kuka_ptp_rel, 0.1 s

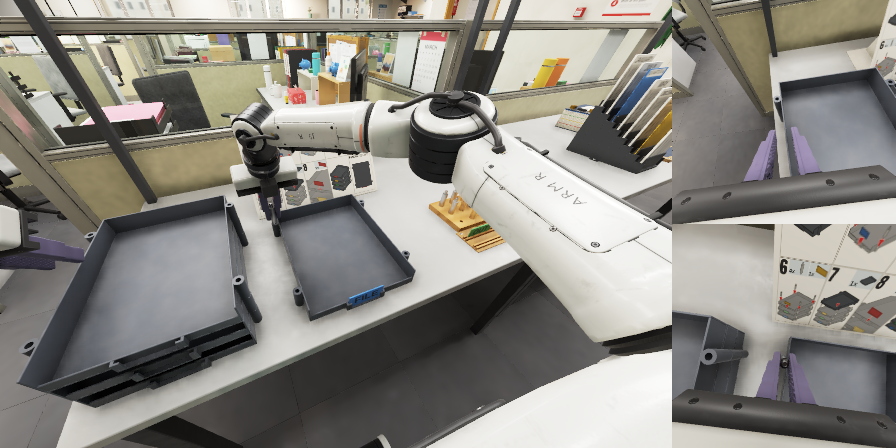R joints 100 6 -107 55 -86 71 48, 655 -46 78, 31 1 -95, 3 -100 0, 14. L joints 129 63 -122 117 -103 64 58, 541 303 168, 59 2 -81, 3 -100 0, 28. Torso joints 260. Base. Head -21 41. Camera 149 -30 457, 70 -27 -66, -36 -93 0

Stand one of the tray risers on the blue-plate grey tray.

R: PTP_REL {A1 -0.20, A2 0.05, A3 -0.10, A4 0.08, A5 -0.13, A6 -0.23, A7 0.08}
R: GRIP(0.0)
